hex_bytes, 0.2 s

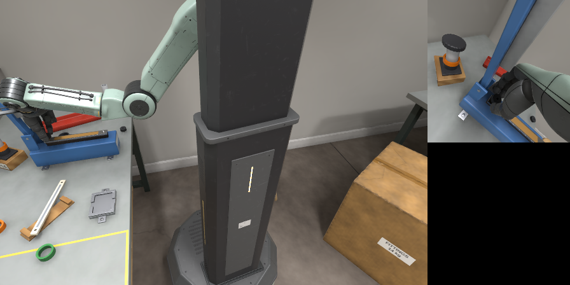R -631 586 744, 0 100 0, -38 0 92, 24, tips 20 33 148, 31 77 150, 8 76 150, -13 50 69. Base. Camera 1508, 0 65 76, 100 0 0

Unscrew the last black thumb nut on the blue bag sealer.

7FF80080F7FB7F3B1AB277FA7E67FD8008158008008207FC8007F183E800800800
